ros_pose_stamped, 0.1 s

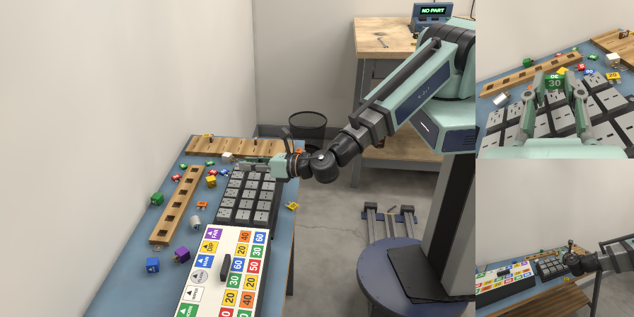R 654 137 935, 89 -43 -17, -46 -86 -22, 28. Base. Camera 674 1113 1588, 0 -84 -54, -100 3 -6
pose: {position: {x: 0.6538, y: 0.1374, z: 0.9345}, orientation: {x: 0.721, y: -0.255, z: 0.640, w: 0.072}}
gripper: {position: 0.0278}
base: {forward: 0.0000, left: 0.0000, turn_left: 0.000}

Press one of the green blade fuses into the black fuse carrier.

pose: {position: {x: 0.6446, y: 0.1838, z: 0.9182}, orientation: {x: 0.728, y: -0.116, z: 0.671, w: 0.078}}
gripper: {position: 0.0000}
base: {forward: 0.0001, left: 0.0002, turn_left: 0.000}
